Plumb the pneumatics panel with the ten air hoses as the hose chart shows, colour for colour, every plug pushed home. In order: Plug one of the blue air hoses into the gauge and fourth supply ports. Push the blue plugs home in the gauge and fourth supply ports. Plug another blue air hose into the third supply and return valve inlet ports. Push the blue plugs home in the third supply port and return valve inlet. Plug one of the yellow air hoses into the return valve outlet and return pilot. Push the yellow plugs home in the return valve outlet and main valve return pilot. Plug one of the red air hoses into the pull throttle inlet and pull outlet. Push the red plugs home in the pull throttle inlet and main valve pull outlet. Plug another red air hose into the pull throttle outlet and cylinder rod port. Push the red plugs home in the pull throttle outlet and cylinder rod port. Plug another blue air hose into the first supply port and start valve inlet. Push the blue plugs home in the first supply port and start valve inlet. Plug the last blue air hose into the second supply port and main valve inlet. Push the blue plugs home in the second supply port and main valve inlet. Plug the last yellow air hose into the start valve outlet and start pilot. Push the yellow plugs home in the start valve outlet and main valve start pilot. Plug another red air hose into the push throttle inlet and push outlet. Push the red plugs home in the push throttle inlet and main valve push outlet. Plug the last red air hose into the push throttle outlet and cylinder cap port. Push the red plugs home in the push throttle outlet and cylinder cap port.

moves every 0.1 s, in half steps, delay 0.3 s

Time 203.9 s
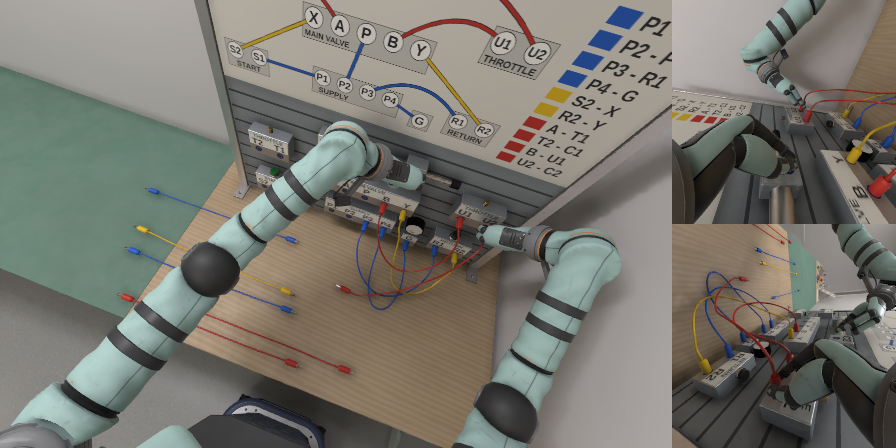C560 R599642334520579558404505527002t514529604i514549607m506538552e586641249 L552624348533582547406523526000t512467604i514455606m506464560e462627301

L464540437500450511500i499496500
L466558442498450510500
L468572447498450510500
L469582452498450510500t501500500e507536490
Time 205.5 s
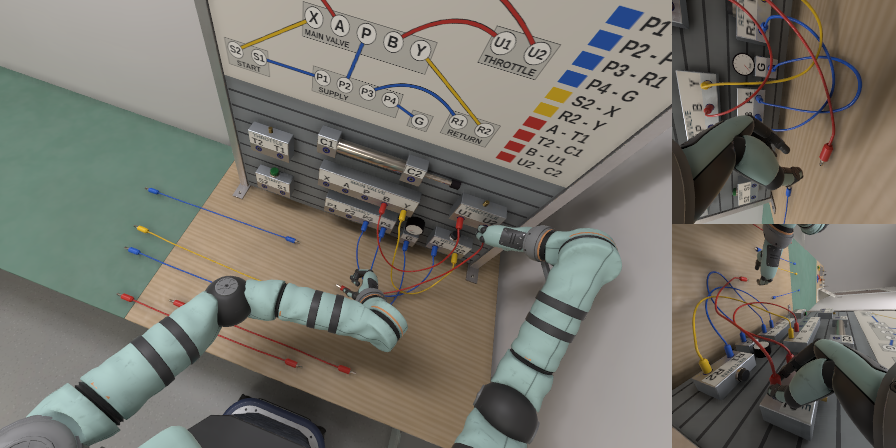C560 R600642333520579558404505527002t514529604i514549607m506538552e586641249 L531685317448582525458501409013t512478604i512442606m506463562e469647292

hold
hold
hold
hold
L499496497
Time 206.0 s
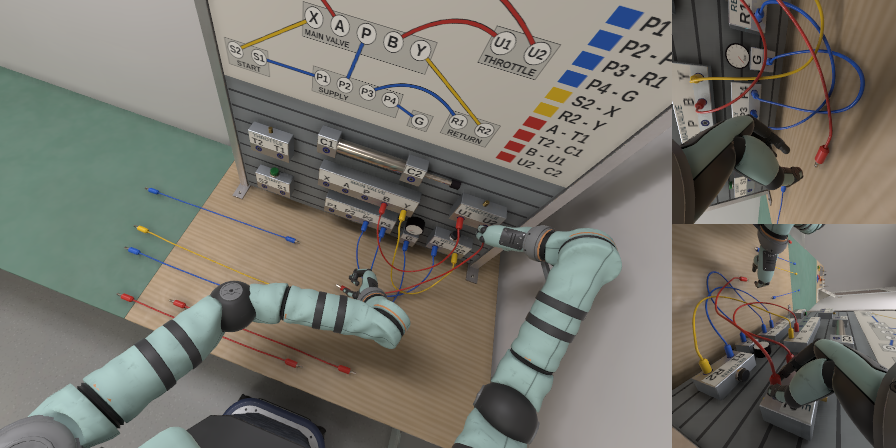C560 R600642333520579558404505527002t514529604i514549607m506538552e586641249 L531686318448582524460502408013t512478604i512442606m506463562e470648292

L501496498
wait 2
L496516498498504499500
L496536498498506499500
L496544498500506500500
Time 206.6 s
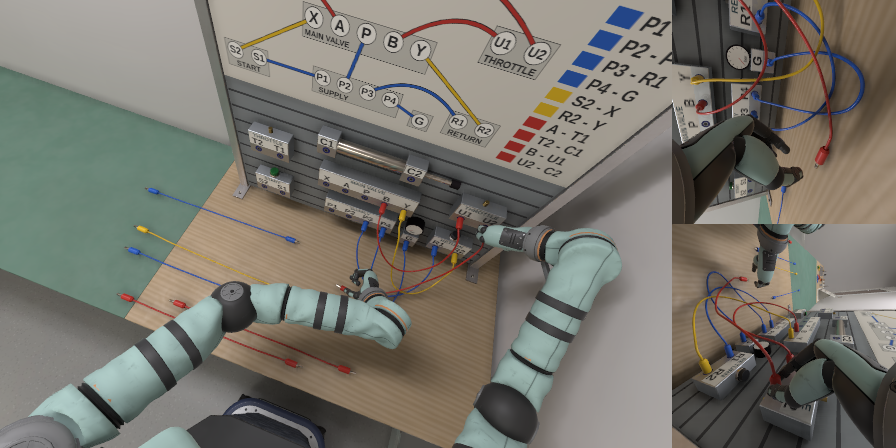C560 R600642333520579558404505527002t514529604i514549607m506538552e586641249 L532686318448582524460502408013t512478604i512442606m506463562e470647291

L496546498500506500500
L498536499
L497522501t500497500i500504500
Rt497518493 L496510500t500495500i500506500
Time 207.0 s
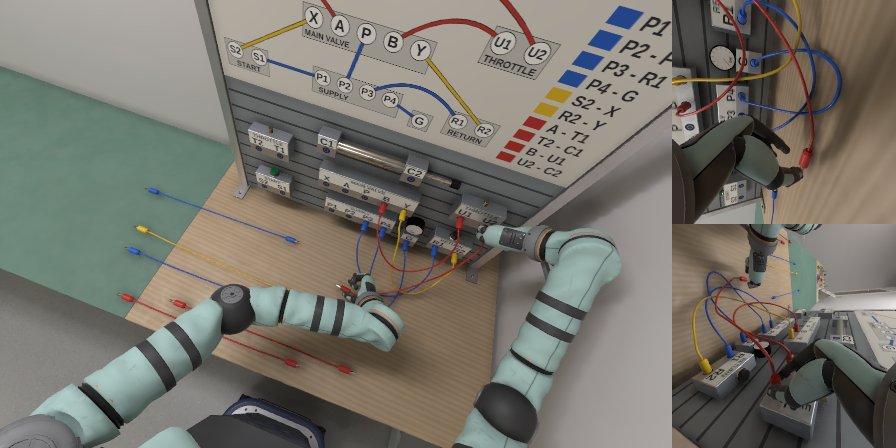C560 R600642333520579558404505527002t514529604i514549607m506538552e586641249 L531697318449582526456501410013t512478604i512442606m506463562e469651291

L496502498i500506500
L496502498t501495500i501508499
Lt501495500i501509499
Lt501495500
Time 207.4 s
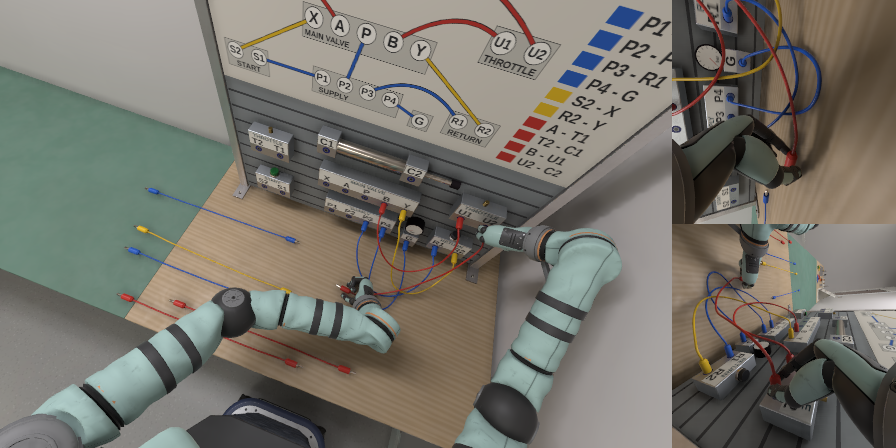C560 R600642333520579558404505527002t513529604i514549607m506538552e586641249 L532699318449582527455501410008t512475604i512445606m506464562e469653290

Lt501495500i502509499
Lt501500500i502510499
Lt501495498i502510497
Lt501490497i502514495m500500498
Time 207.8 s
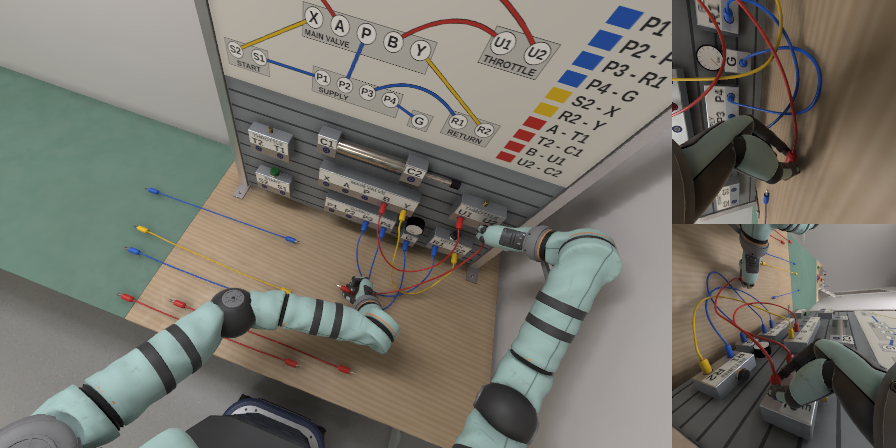C560 R600642333520579558404505527002t513529604i514549607m506538552e586641249 L532699318449582527455502410003t512471605i513447607m506463562e469653290

Lt502485495i503518493m500500497
hold
L496502498i503519493m500500497
L494486489495508502500
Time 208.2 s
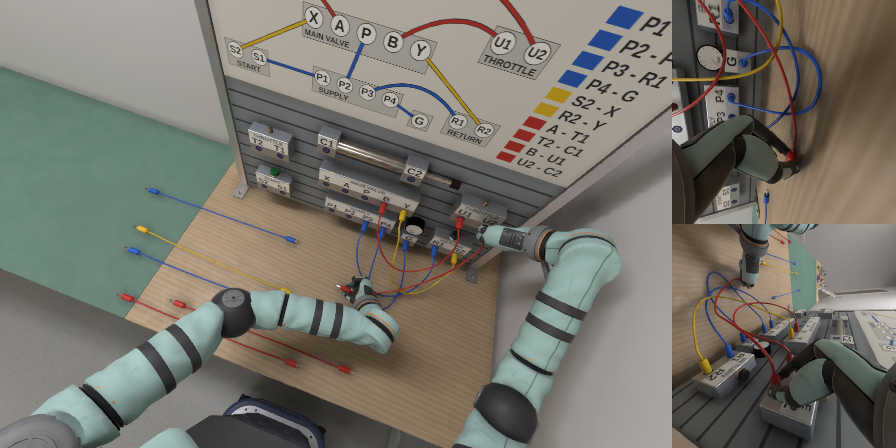C560 R600642333520579558404505527002t513529604i514549607m506538552e586641249 L532699318449582527455502410001t513470604i513449607m506463560e469653290

L492466477492516503500m500500497
L494436469488526503500t501488496i503516494e479474528
L495414465482536505500t501486495i503517493m500500497
L497400471480540507500i503517494
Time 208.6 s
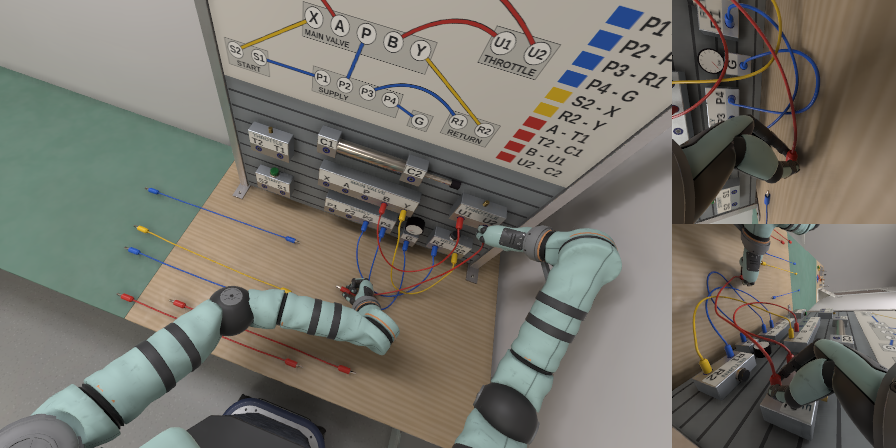C560 R600642333520579558404505527002t513529604i514549607m506538552e586641249 L531696315450582528450499413001t513470604i513450606m506463558e467652292

L500392480479540504500m500500498
L504392495481542498500m500500498
L509392508483542495500
L513396521486542492500
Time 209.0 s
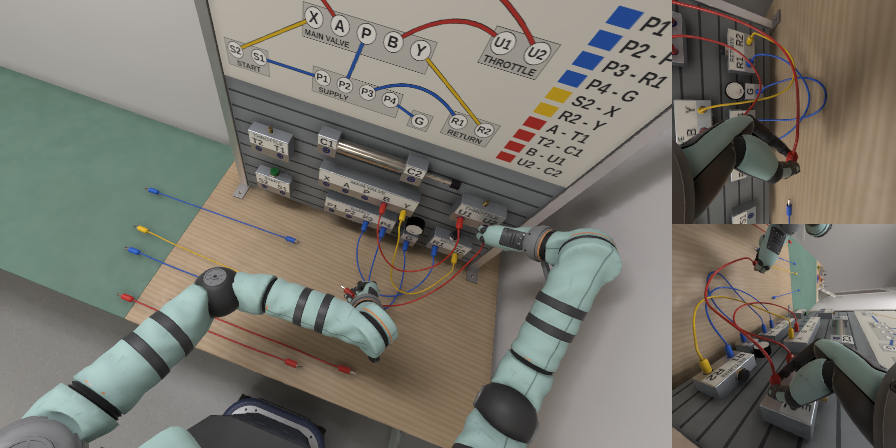C560 R600642333520579558404505527002t513529604i514549607m506538552e586641249 L531675309456585530427486433001t512471605i513450606m506463555e462643299

L517400531490540489500m500499499
L521406542494540484500
L524412550500540480500
L526420557503540477500
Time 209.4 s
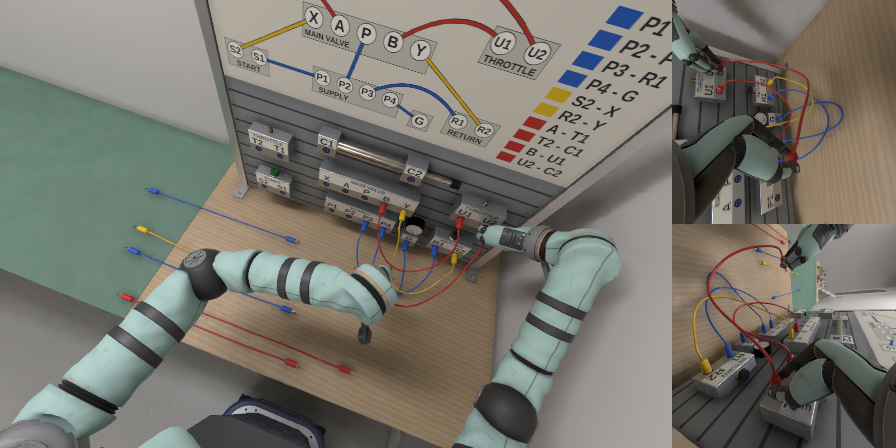C560 R600642333520579558404505527002t513529604i514549607m506538552e586641249 L535653313472590533409485462002t512471605i513450606m506463553e458634303

L528426560507540475500
L529438565512538472500
L529450565515538471500
L523462562518538473500
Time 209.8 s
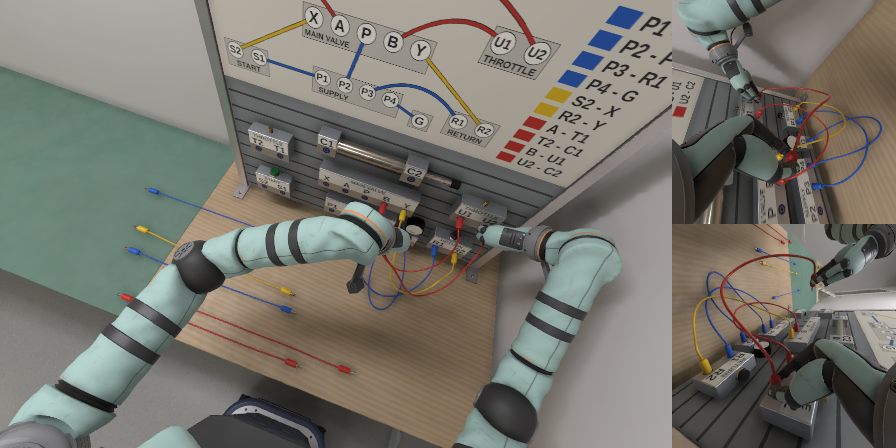C560 R600642333520579558404505527002t513529604i514549607m506538552e586641249 L543635326498592538400501492002t512471605i513450606m506462553e457630304

L519474556520536474500
L514486543518528479500
L507494529513520484500
L503498514508512491500
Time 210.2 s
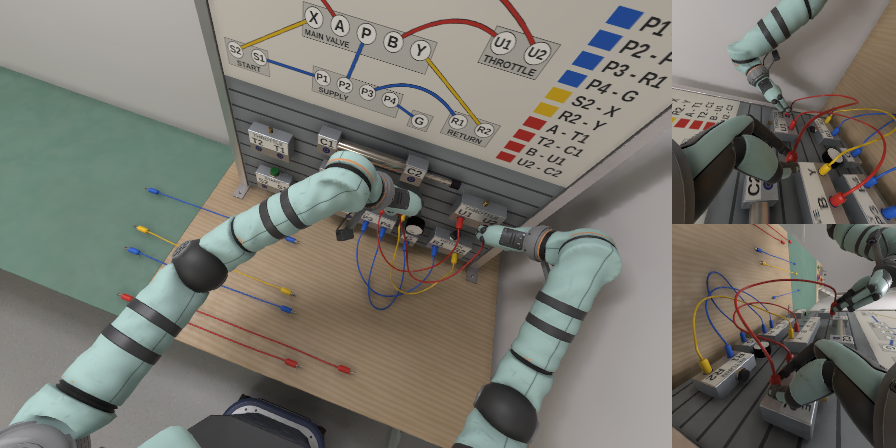C560 R600642333520579558404505527002t513529604i514549607m506538552e586641249 L550626340528585545404520522002t512471605i513450606m506462553e458630303

hold
Lt502489497i502512496
Lt502493498i501509497
Lt502492498m500500501
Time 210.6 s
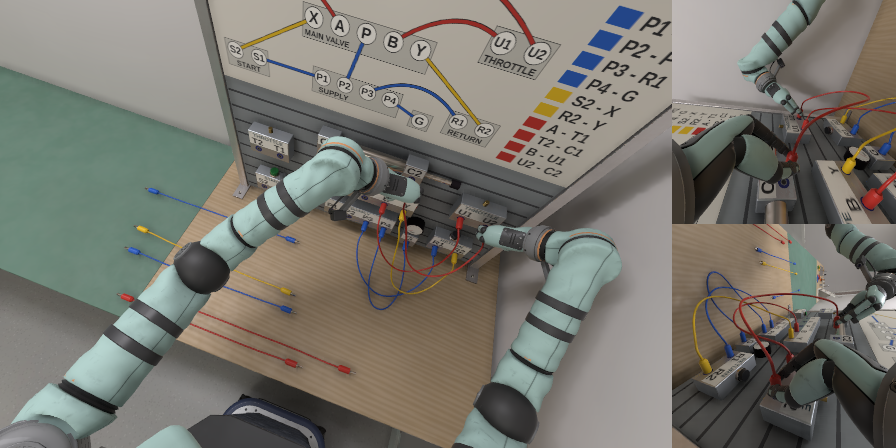C560 R600642333520579558404505527002t513529604i514549607m506538552e586641249 L552625344538579547409525532002t512471605i513450606m506462553e458631303

hold
hold
hold
L498494506500504500500
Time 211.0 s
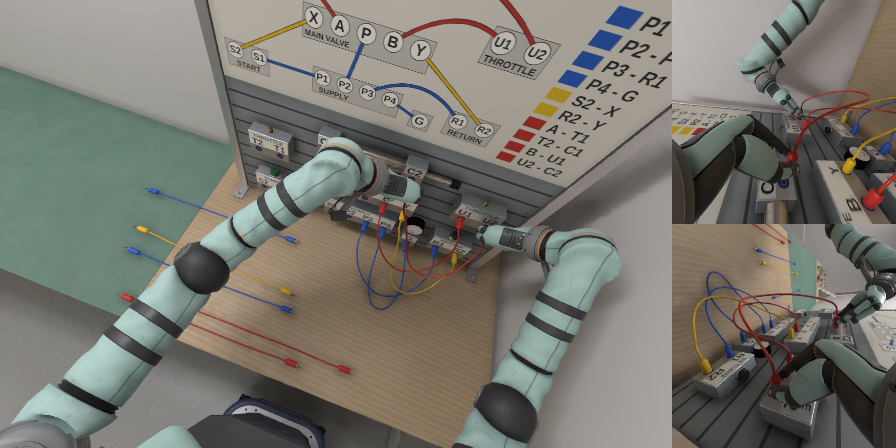C560 R600642333520579558404505527002t513529604i514549607m506538552e586641249 L552625344538579548409525532003t513472605i513450606m506462554e458631303

L497492512500506500500
L499494513501504498500
L500496511
L501496509500500500500
